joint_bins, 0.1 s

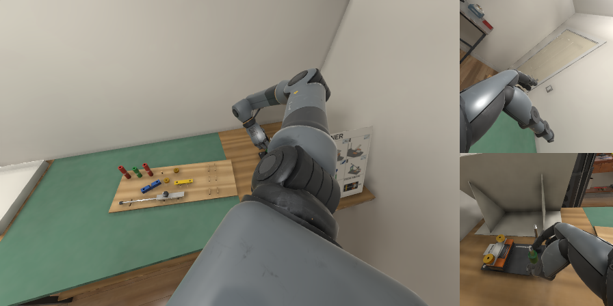R joints 37 95 -80 64 -77 98 41, 239 -641 934, -42 -49 -77, -62 77 -15, 20, tips 17 21 123, 26 71 125, 6 44 75, -13 40 66. L joints -46 80 68 137 -122 34 -40, 486 277 1347, 74 -67 -2, -66 -74 11, 96, tips 17 13 122, 29 -106 123, 6 -107 125, -18 -107 121. Torso joints 723. Base. Head -57 48. Camera 94 -66 1477, 37 -56 -74, -83 -55 0

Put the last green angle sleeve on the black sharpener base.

129 134 130 135 131 127 132 52 128 128 128 128 128 128 128 128 128 128 128 128 128 128 128 128 128 128 127 255 128 128 128 128 128 128 128 128 128 128 128 128 128 128 128 128 128 128
